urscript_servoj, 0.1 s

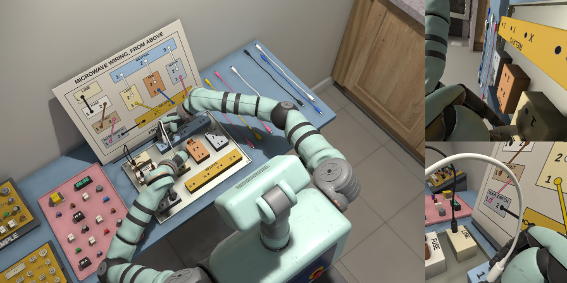R joints 72 31 -56 64 118 -56 23, 589 22 59, -37 52 -77, 82 57 0, 13, tips 13 21 105, 13 57 105, 5 37 62. L joints 48 39 -43 116 59 -66 -5, 503 28 59, 58 -4 -81, -11 99 -12, 1, tips 12 -30 104, 13 -49 105, 6 -38 52. Torso joints 235. Base. Camera -106 210 1289, 42 -23 -88, -57 -82 -6
servoj([1.2521, 0.5466, -0.9829, 1.1232, 2.0537, -0.9749, 0.3975]) # right
rq_move(215) # right
set_thumb([0.013, 0.021, 0.105]) # right
set_index([0.013, 0.057, 0.105]) # right
set_middle([0.005, 0.037, 0.062]) # right
servoj([0.8372, 0.6759, -0.7556, 2.0213, 1.0322, -1.1569, -0.0882]) # left
rq_move(252) # left
set_thumb([0.012, -0.030, 0.104]) # left
set_index([0.013, -0.049, 0.105]) # left
set_middle([0.006, -0.038, 0.052]) # left
set_torso([0.235])
set_base([0.000, 0.000, 0.0000])

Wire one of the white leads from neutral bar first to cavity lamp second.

servoj([1.2526, 0.5458, -0.9824, 1.1201, 2.0561, -0.9772, 0.3968]) # right
rq_move(214) # right
set_thumb([0.013, 0.021, 0.104]) # right
set_index([0.013, 0.056, 0.105]) # right
set_middle([0.005, 0.036, 0.062]) # right
servoj([0.8360, 0.6746, -0.7576, 2.0170, 1.0307, -1.1544, -0.0918]) # left
rq_move(255) # left
set_thumb([0.015, -0.040, 0.101]) # left
set_index([0.015, -0.038, 0.101]) # left
set_base([0.000, 0.000, 0.0001])
